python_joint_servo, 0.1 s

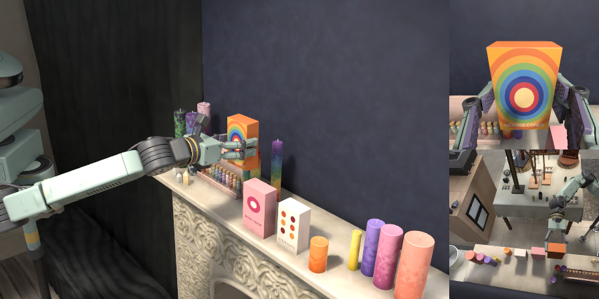R joints 77 113 -73 89 -16 35 -48, 836 -60 1259, 70 71 -14, 71 -70 0, 73. Torso joints 614. Camera 912 -1144 1734, -10 90 -42, 99 10 0
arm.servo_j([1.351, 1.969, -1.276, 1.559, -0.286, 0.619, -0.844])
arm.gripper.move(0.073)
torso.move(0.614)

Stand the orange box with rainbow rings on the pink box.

arm.servo_j([1.340, 1.961, -1.280, 1.537, -0.288, 0.630, -0.852])
arm.gripper.move(0.071)
